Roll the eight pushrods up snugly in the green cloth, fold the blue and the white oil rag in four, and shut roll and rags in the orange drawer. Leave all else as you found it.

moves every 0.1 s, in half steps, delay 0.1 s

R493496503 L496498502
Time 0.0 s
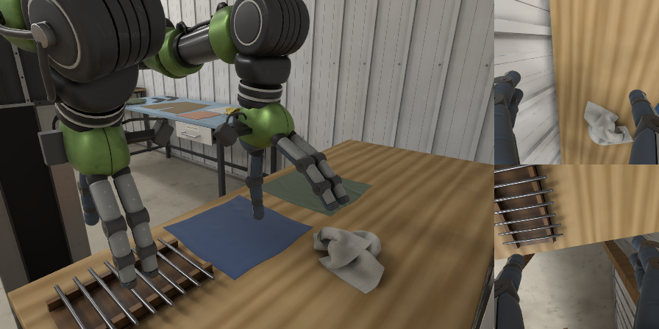C520 R460553332500600500567500426126t500425646i512574647m488574647e398470357 L514553351532588465441548565126t500575645i512426647m488426647e448498423

E509497
E533489
E566478
E600467
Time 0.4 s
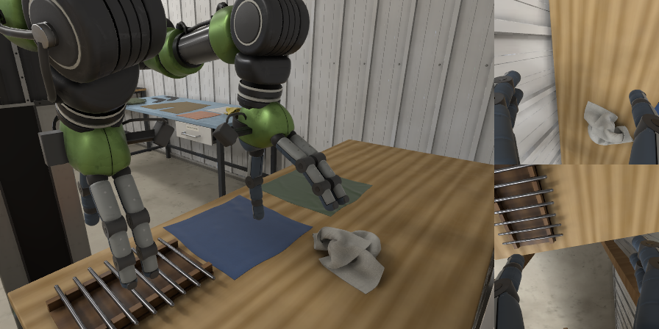C520 R460553332500600500567500426126t500425646i512574647m488574647e399469357 L514553351532588465441548565126t500575645i512426647m488426647e448498423

E624460
E636456
E632457
E614463
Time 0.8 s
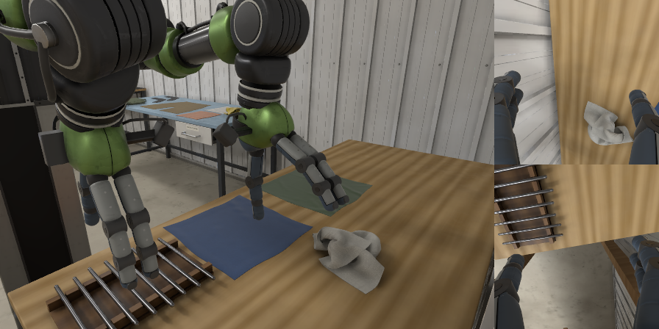C520 R460553332500600500567500426126t500425646i512574647m488574647e399469357 L514553351532588465441548565126t500575645i512426647m488426647e448498423

E583473
hold
hold
hold
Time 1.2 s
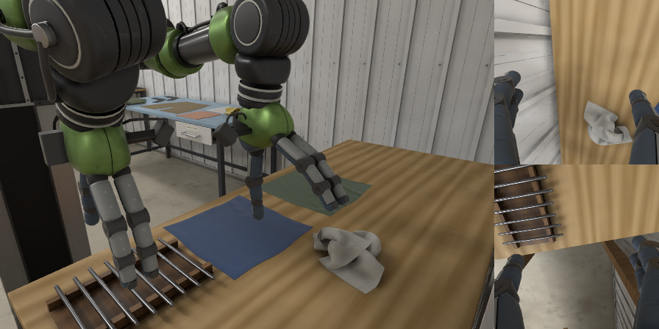C520 R460553332500600500567500426126t500425646i512574647m488574647e399469357 L514553351532588465441548565126t500575645i512426647m488426647e448498423

hold
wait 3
E496500
E481503
E455508
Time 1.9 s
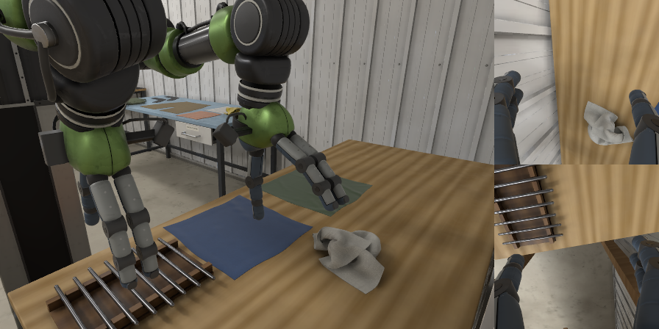C520 R460553332500600500567500426126t500425646i512574647m488574647e399469357 L514553351532588465441548565126t500575645i512426647m488426647e448498423

E424515
E394520
E369525
E350528
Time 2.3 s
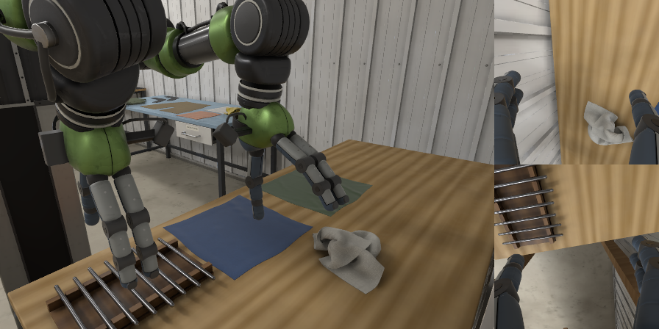C520 R460553332500600500567500426126t500425646i512574647m488574647e399469357 L514553351532588465441548565126t500575645i512426647m488426647e448498423

E340530
E338531
E346529
E361526
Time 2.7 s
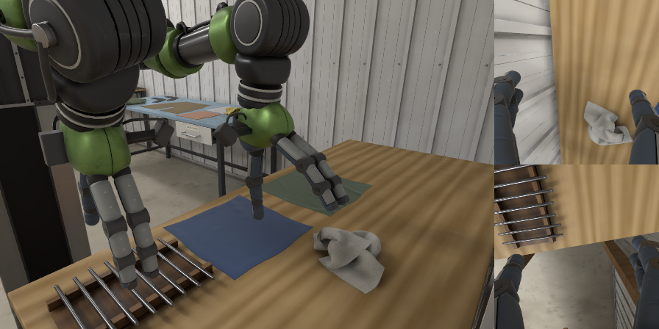C520 R460553332500600500567500426126t500425646i512574647m488574647e399469357 L514553351532588465441548565126t500575645i512426647m488426647e448498423

E384522
E413517
E446510
hold
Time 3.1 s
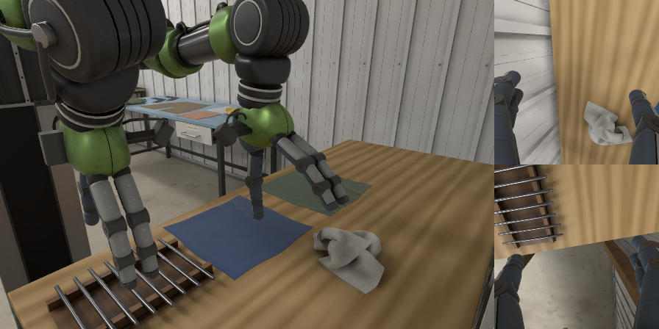C520 R460553332500600500567500426126t500425646i512574647m488574647e399469357 L514553351532588465441548565126t500575645i512426647m488426647e448498423

hold
hold
hold
hold
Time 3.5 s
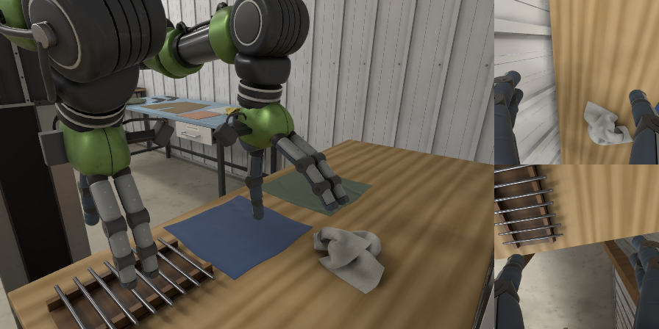C520 R460553332500600500567500426126t500425646i512574647m488574647e399469357 L514553351532588465441548565126t500575645i512426647m488426647e448498423

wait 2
B500502500
B500507500
B499513501
B499519501
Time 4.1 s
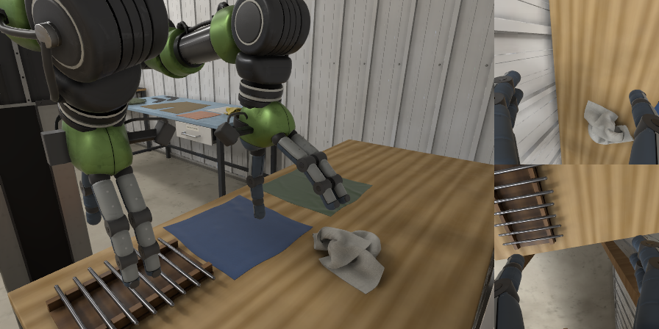C520 R461553332500600500567500426126t500425646i512574647m488574647e400469358 L515553351532588465441548565126t500575645i512426647m488426647e449498424

B498524502
B498529502
B498535503
B498540503
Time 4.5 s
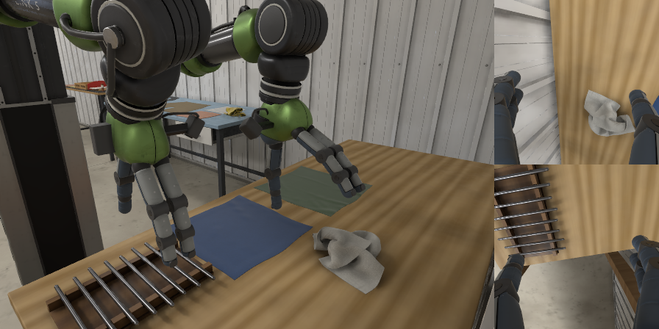C520 R469553341500600500568500426126t500425646i512574647m488574647e407469365 L523553361532588465440548565126t500575645i512426647m488426647e455498432

B497544503
B497548503
B496552503
B496555504
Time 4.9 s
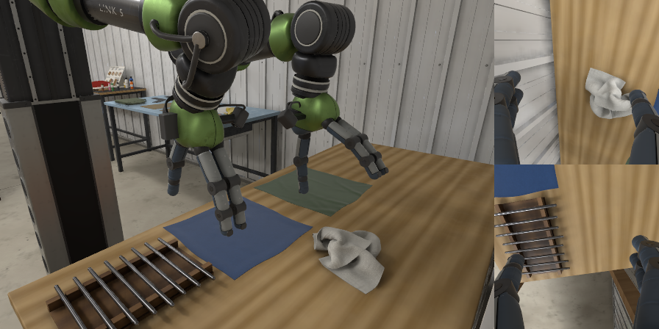C520 R484553357500600500568500427126t500425646i512574647m488574647e421469379 L538553376533588465440548564126t500575645i512426647m488426647e469498446

B496558504
B496561504
B496563504
B496564505
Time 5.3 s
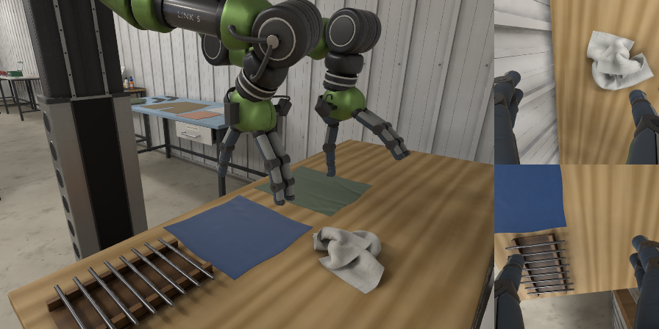C520 R503553377500600500569500428126t500425646i512574647m488574647e439469398 L556553398533588466439548563126t500575645i512426647m488426647e486498466

B496566505
B496566504
B496566504
B496566505
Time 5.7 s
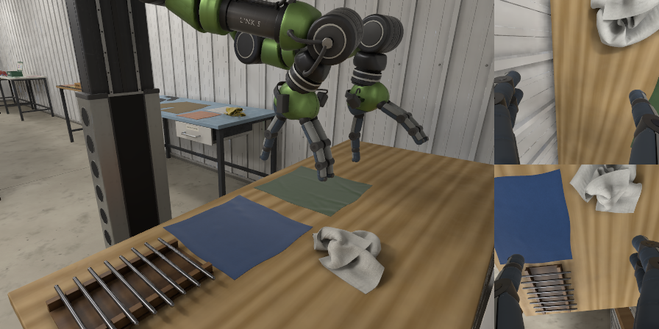C520 R524553400500600500570500429126t500425646i512574647m488574647e459469420 L577553421533588466438548563126t500575645i512426647m488426647e505498488

B496565505
B496563504
B496561504
B496559504
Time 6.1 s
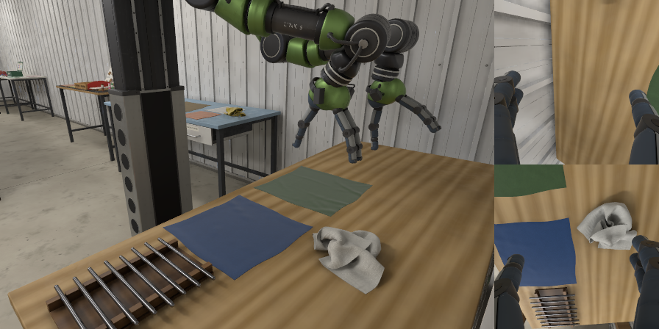C520 R544553422500600500571500430126t500425646i512574647m488574647e479469441 L597553444534588466437548562126t500575645i512426647m488426647e524498510

B496556504
B496553503
B497549503
B497545503
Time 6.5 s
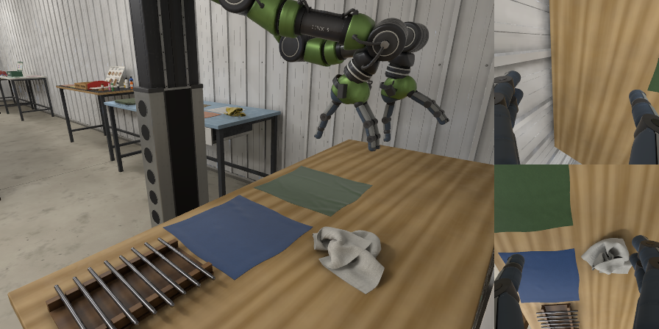C520 R561553442500600500572500431126t500425646i512574647m488574647e496469460 L613553464534588467437548561126t500575645i512426647m488426647e541498530

B497540503
B498535503
B498530502
B499525502
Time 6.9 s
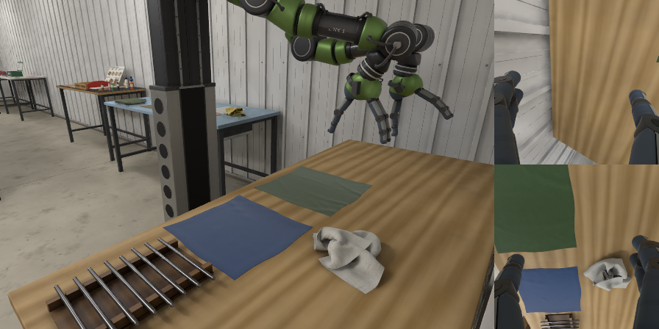C520 R573553456500600500573500431126t500425646i512574647m488574647e508469474 L625553479534588467436548560126t500575645i512426647m488426647e552498544

B499520501
B499514501
B499508500
hold
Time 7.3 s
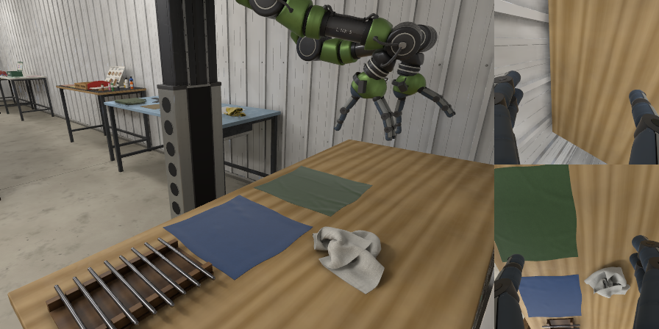C520 R578553462499600500573500431126t500425646i512574647m488574647e514469482 L630553485535588467436548560126t500575645i512426647m488426647e558498552

hold
hold
hold
hold
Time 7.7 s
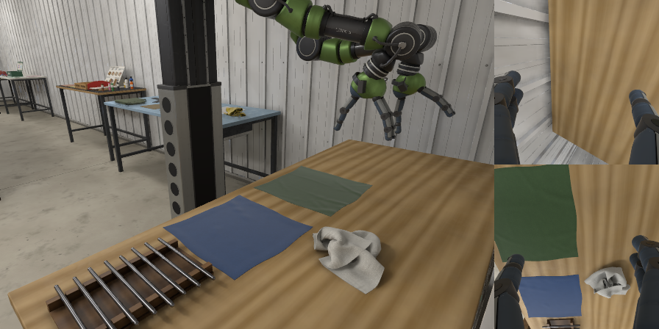C520 R577553461500600500573500431126t500425646i512574647m488574647e515469482 L630553485535588467436548560126t500575645i512426647m488426647e558498552

hold
hold
hold
hold
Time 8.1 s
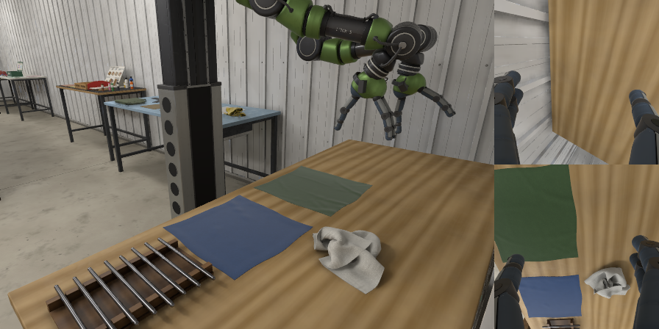C520 R578553462500600500573500431126t500425646i512574647m488574647e515469482 L630553485535588467436548560126t500575645i512426647m488426647e559498552

hold
R489498494500498497500t500506500i500494500m500494500 L494498501498504499500t500494500i500506500m500506500
R491500486499494494500t500512500i500488500m500488500 L493498502497510498500t500488500i500512500m500512500
R489504467498490489500 L489500502495520496500t500488500i500512500m500512500
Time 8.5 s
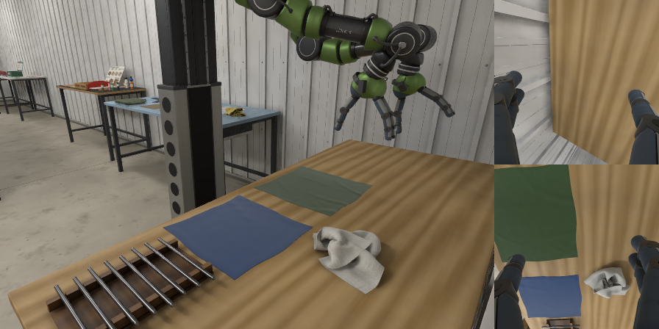C520 R578553461500600500573500432125t500428646i512570647m488570647e515469482 L630553485535588466437548561126t500572646i512429647m488429647e558498552

R489508452498486483500t500511499i500490499m500490499 L486500502495528494500t500489500i500511500m500511500
R485512436497482478500t500511500i500489500m500489500 L482500501492536491500t500489500i500511500m500511500
R483514425498478473500t500511500i500489500m500489500 L479502502492542491500t500489500i500511500m500511500
R480514420496476472500t500512500i500488500m500488500 L475502504490546490500t500489500i500511500m500511500
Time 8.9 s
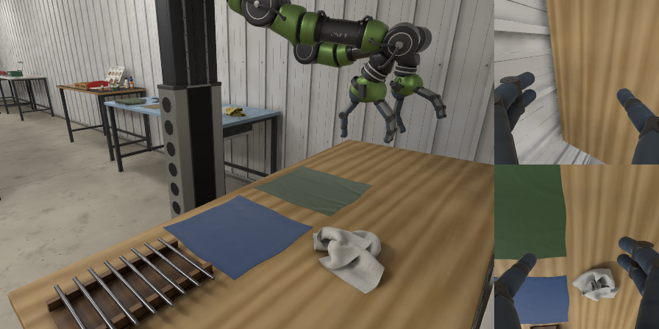C520 R577555453509600499578492438096t500443646i512556647m488556647e511475480 L628553485531585458449552568096t500557646i512444647m488444647e556501555

R478512419495474474500t500511500i500489500m500489500 L475500506491548488500t500489500i500511500m500511500
R473510422492472477500t500511500i500489500m500489500 L473500510493548490500t500489500i500511500m500511500
R470508423491472478500t500512500i500488500m500488500 L472500514494548488500t500495500i500505500m500505500
R466508425493472480500t500512500i500488500m500488500 L471500516494548488500t500492499i500506499m500506499
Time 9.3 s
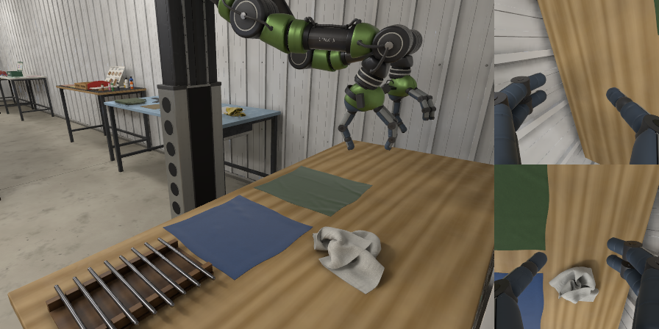C520 R574557440524597499584479450070t500456646i512543647m488543647e504481476 L624553485523581447471558576071t500544646i512457647m488457647e552505559

R462506427492472481500t500512500i500488500m500488500 L470500517497548488500t500497500i500503500m500503500
R458504429490472483500t500512500i500488500m500488500 L468500519497546488500t500493499i500506499m500506499
R451504431489472484500t500512500i500488500m500488500 L466500522498546486500t500481496i500516498m500516498
R447504433488470486500t500513500i500487500m500487500 L465500527500546487500t500495500i500504500m500504500
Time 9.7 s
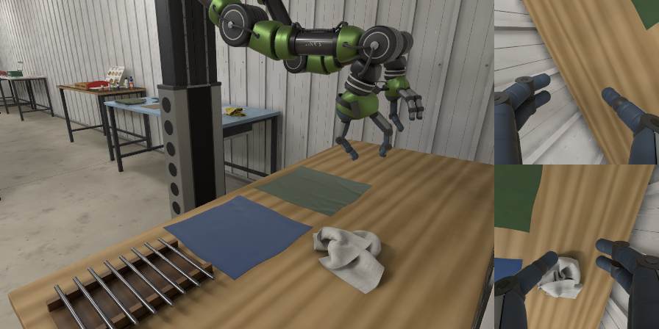C520 R569559428534594500588468465042t500470646i512529647m488529647e497487473 L620553488514579440496561579060t500538645i512462646m488462646e548509564

R445504437488470486500t500506500i500495500m500495500 L466498529501548486500t500504501i500498501m500498501
R441502439488470489500t500509497i500493498m500493498 L467498531501548486500
R437500441487470490500t500504500i500496500m500496500 L465500534504548485500
R432500444488470493500t500508497i500494498m500494498 L465500537504546485500i500498500m500498500
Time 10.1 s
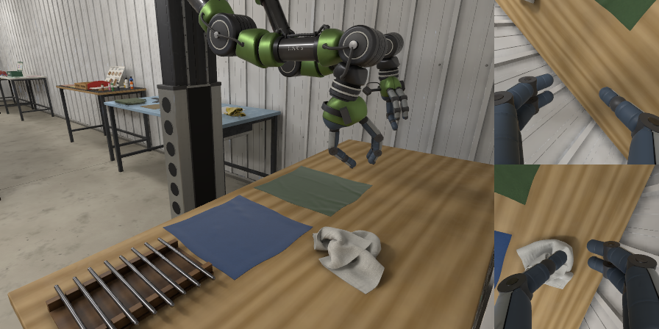C520 R561559417541591501590460483022t500481645i512520646m488520646e489492471 L614553492503578438522560577057t500538646i512463647m488463647e544513569

R429498445486470495500t500516494i500487496m500487496 L464500538505546484500
R425500449487470498500t500501500i500498500m500498500 L466500542506546485500
R421498451486470499500t500507498i500494499m500494499 L468498543508546483500
R417498453487470500500t500491504i500505503m500505503 L468500546509546484500
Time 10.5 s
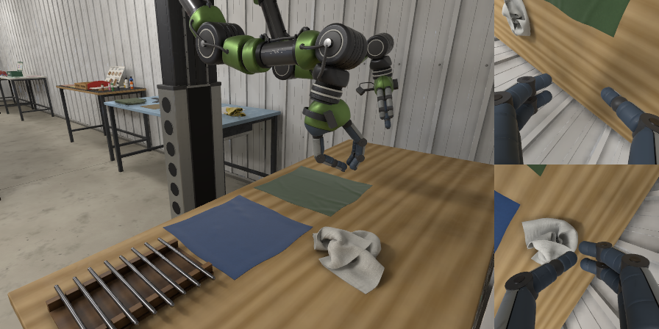C520 R550560408543590501590457501004t500490642i512512645m488512645e482497470 L608554498494580441546555570060t500539646i512462647m488462647e539516574

R415498457486470502500 L468500546509544484500
R413496460486470505500 L469498549510544483500
R407496463485470506500 L469498552510544483500
R405494467487470508500i500501500m500501500 L472496554513544482500
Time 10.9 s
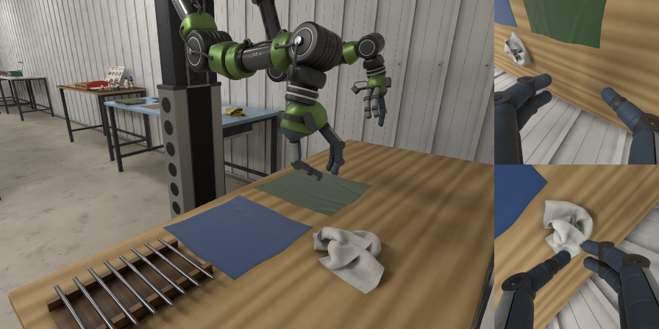C520 R536559401542591502589459519015t500484645i512515647m488515647e474502470 L603554506488584447567546558060t500539646i512462647m488462647e534518578

R400496470488472509500 L473496557515544484500
R398494474489472512500 L474496558516544482500
R396494475488472513500 L477496558516542482500
R394492478488472516500 L477494560516542482500
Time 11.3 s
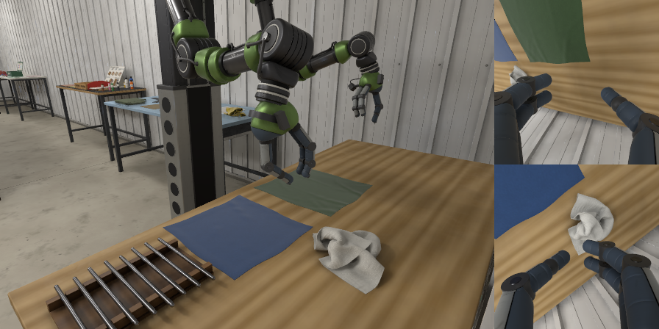C520 R520559396537593503586465536016t500483645i512516647m488516647e467506472 L599554515484589458583535543060t500539646i512462647m488462647e529520583

R392490482490474517500 L480492560519542482500
R389490485491474518500 L481490563519542482500
R387488488492474521500 L482490564522540481500
R384486491492474521500 L484488565522540481500
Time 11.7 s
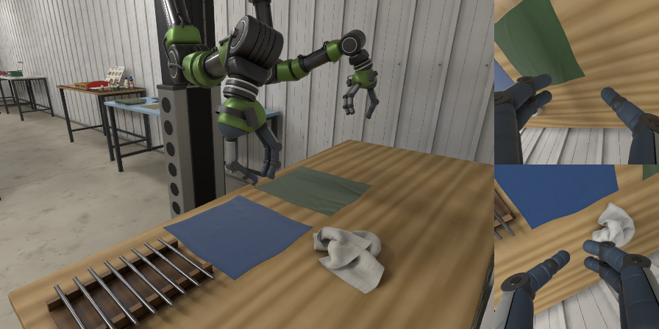C520 R503558392528596502582475551016t500483645i512516647m488516647e460510475 L596553525485594471594522525060t500539646i512462647m488462647e523521587

R384484496492476524500 L487486565522538481500
R383482500494476525500 L488484566523538480500
R383482503495478526500 L489482564524538481500
R388482504496480525500 L491482563524536481500
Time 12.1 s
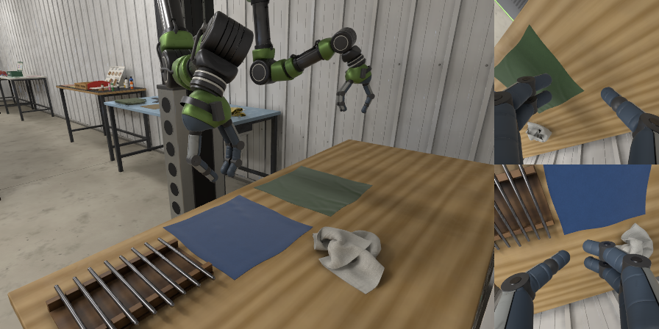C520 R484555391515599501577488563016t500483645i512516647m488516647e454513479 L594551535491598485599510505060t500539646i512462647m488462647e517522592

R396482505496482522500 L493482557522532484500
R416484505496484519500 L494486545517524488500
R439488505496490515500 L495488534512518491500
R466492505498494509500
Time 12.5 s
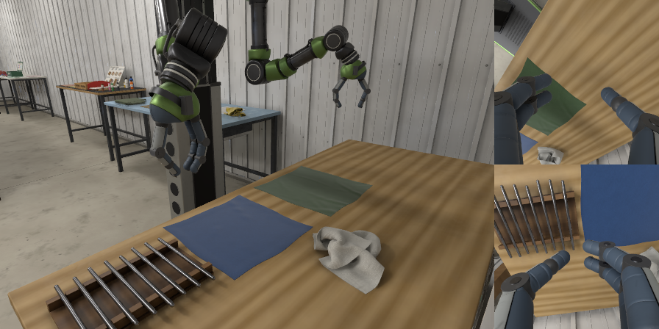C520 R467553392503600500571498570016t500483645i512516647m488516647e449515483 L593548544498600498599501489060t500539646i512462647m488462647e512522596

R485496504
L499500504501502498500
hold
R499498502
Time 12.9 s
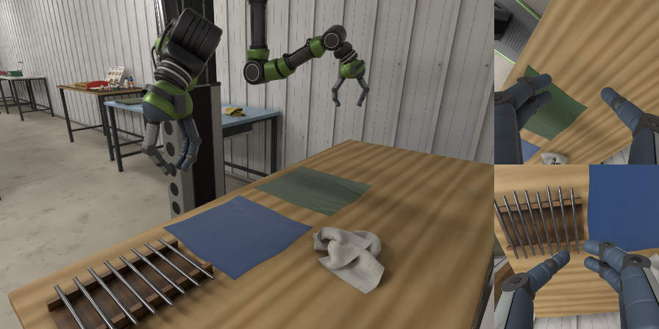C520 R465552392500600500570500572016t500483645i512516647m488516647e448516484 L593547546500600500599500486060t500539646i512462647m488462647e511522597

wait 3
L499498504
R499496504 L498498506
hold
hold
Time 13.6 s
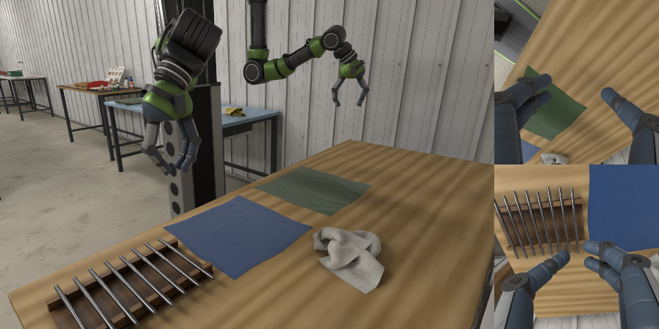C520 R464552392500600500570500572016t500483645i512516647m488516647e448516484 L593547546500600500599500486060t500539646i512462647m488462647e511522597

hold
hold
R499500502 L499500502
R499508502e501506498 L499506502e504508498
R499520502e501520498 L499520502e504522498
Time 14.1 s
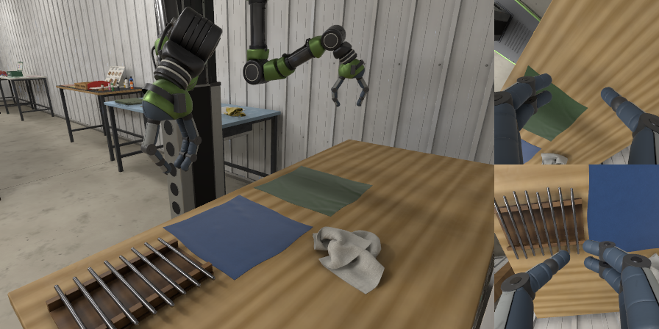C520 R464552392500600500570500572016t500483645i512516647m488516647e448516484 L593547546500600500599500486060t500539646i512462647m488462647e510522597

R499536502e501538498 L499538502e504538498
R499552502e501550498 L499554502e501550498
R499566502e500556500 L499568502e499556502
R499566502e500558500 L500566503e500558500
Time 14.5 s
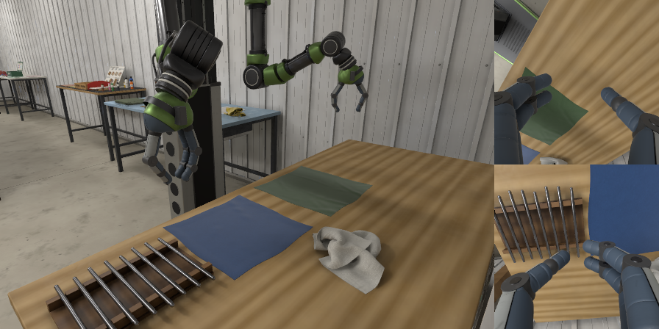C520 R464559392500600500570500572016t500483645i512516647m488516647e448521484 L593554546500600500599500486060t500539646i512462647m488462647e510527597

R500564503e500558500 L500564503e500558500
R500556503e501556498 L500558503e501558498
R500552503e501556498 L499554502e504556498
R499552502e501556498 L499552502e504556498
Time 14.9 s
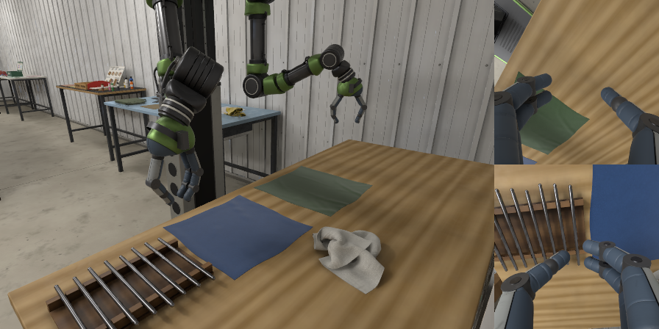C520 R464569392500600500570500572016t500483645i512516647m488516647e448530484 L593564546500600500599500486060t500539646i512462647m488462647e510536598

R499552502e501556498 L499554502e504556498
R499554502e501556498 L499556502e501556498
R499550502e501556498 L499552502e504556498
R499540502e502552497 L498540503e506554495
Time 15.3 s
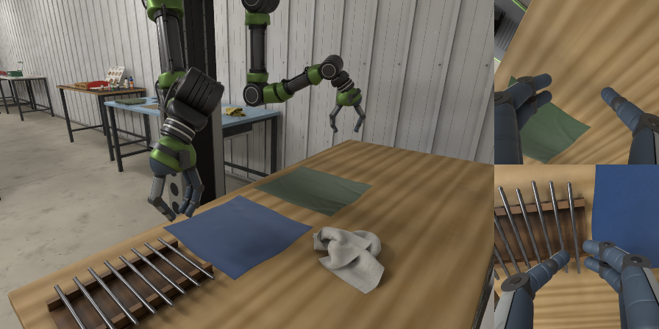C520 R464578392500600500570500572016t500483645i512516647m488516647e448539484 L593573546500600500599500486060t500539646i512462647m488462647e510545598

hold
hold
L500502503
hold
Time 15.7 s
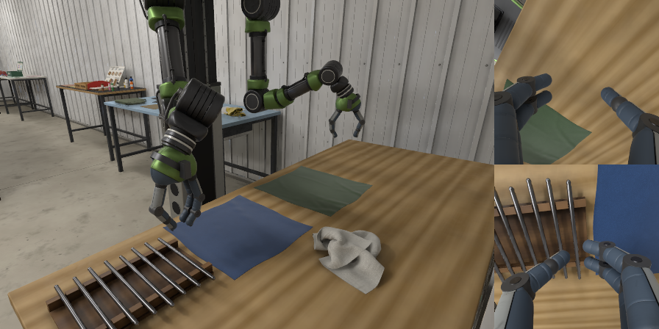C520 R464582392500600500570500572016t500483645i512516647m488516647e448546484 L593577546500600500599500486060t500539646i512462647m488462647e510552597

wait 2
R502512501498500503500i500499500m500499500
R501526498496498505500t500503499i500497499m500497499
R504550495493498510500t500499500i500499500m500499500
R506566492490498510500t500504499i500497499m500497499
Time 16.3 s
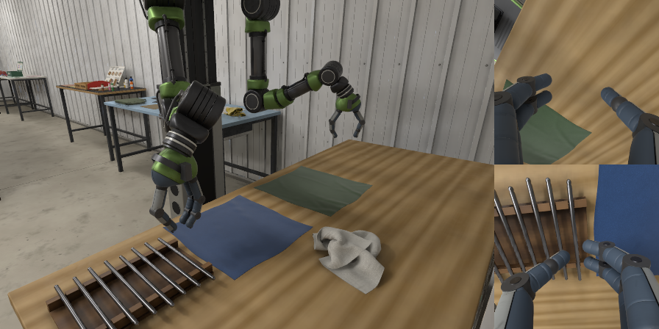C520 R464584392499600499570501572015t500483645i512515647m488515647e448546484 L593577546500600500599500486060t500539646i512462647m488462647e510552597

R505572494490498510500t500507497i500495498m500495498
R505566496491498508500t500509497i500493498m500493498
R504552498t500498501i500501501m500501501
R500540500i500504502m500504502
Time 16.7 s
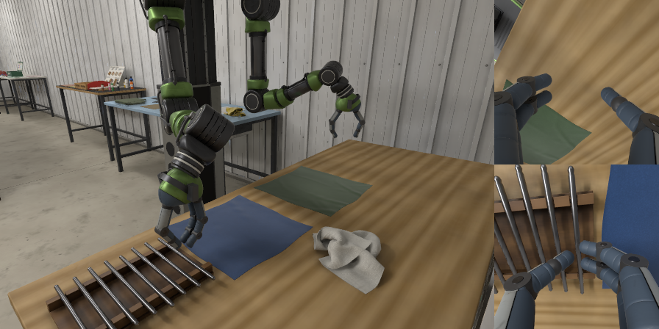C520 R465594390494600494569508572004t500490643i512511645m488511645e449547486 L593577546500600500599500486060t500539646i512462647m488462647e510552597

R499528502
R499518502
Ri500501500m500501500
hold
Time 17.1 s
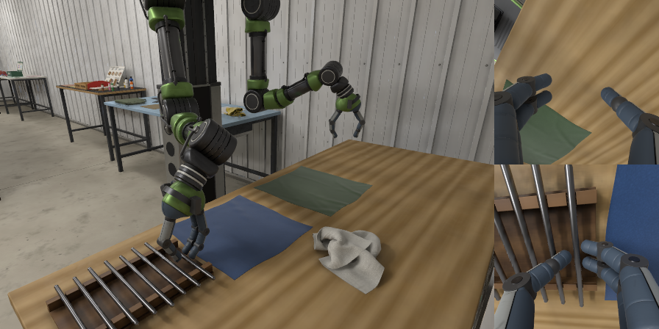C520 R465600390492599493568510572012t500485645i512514647m488514647e449547486 L593577546500600500599500486060t500539646i512462647m488462647e510552597

hold
hold
R499500502t500504500i500495500m500495500
hold
Rt500504500i500495500m500495500
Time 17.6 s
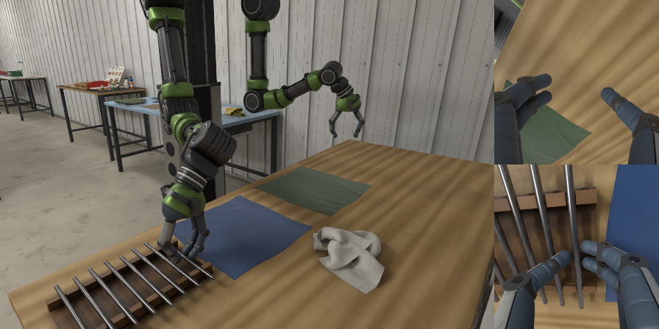C520 R465601390493599493568510572009t500486645i512513647m488513647e449547486 L593577546500600500599500486060t500539646i512462647m488462647e510552597

Rt500504500i500495500m500495500
Rt500501499i500498499m500498499
Rt500506497i500495497m500495497
Rt500511495i500492496m500492496
Rt500513494i500491496m500491496
Rt500512495
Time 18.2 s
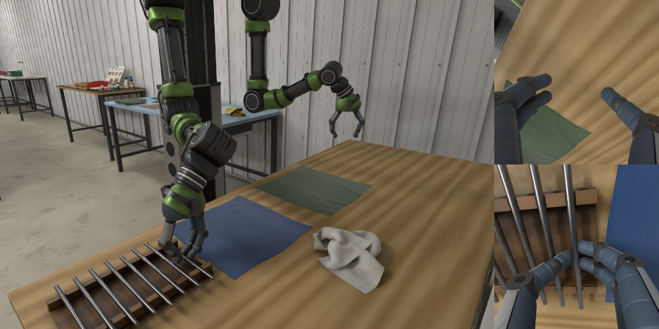C520 R465601390493599493568510572004t500488645i512509646m488509646e449547486 L593577546500600500599500486060t500539646i512462647m488462647e510552597

Rt500511495
hold
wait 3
R499494502
R500488503
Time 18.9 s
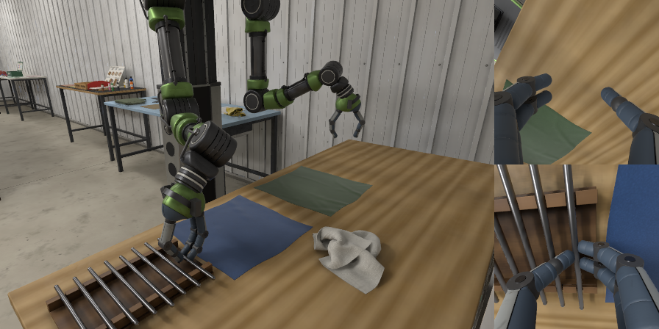C520 R465601390493599493568510572003t500489644i512510646m488509646e449547486 L593577546500600500599500486060t500539646i512462647m488462647e510552597

R502478504
R507466508500496500500
R520454520501492498500
R536444532502486497500
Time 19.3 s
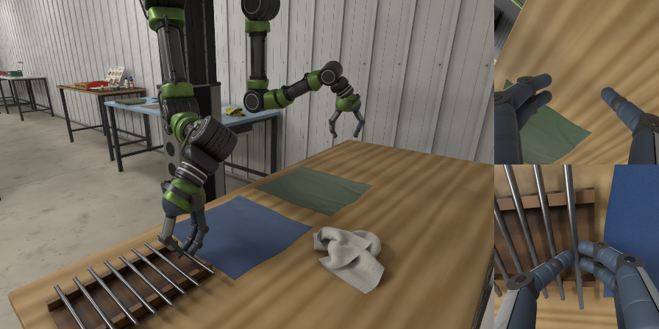C520 R466597390493599493568510573003t500489644i512510646m488509646e449547487 L593577546500600500599500486060t500539646i512462647m488462647e510552597

R557442547505478496500
R573446559505470496500
R590458570507462498500
R599468574505456496500
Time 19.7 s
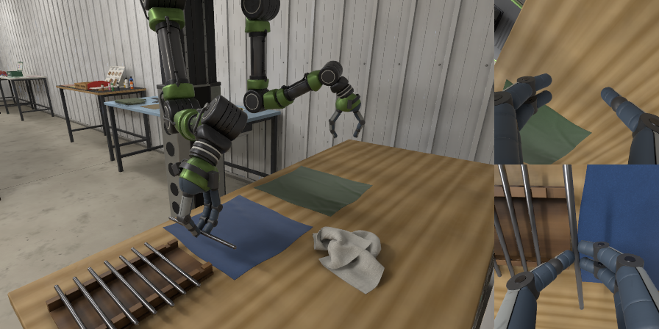C520 R475589398495600494558507581003t500489644i512510646m488509646e449548490 L593577546500600500599500486060t500539646i512462647m488462647e510552597

R605476576506454499500
R609480578504452498500
R610482577504452498500
R610484580505452496500
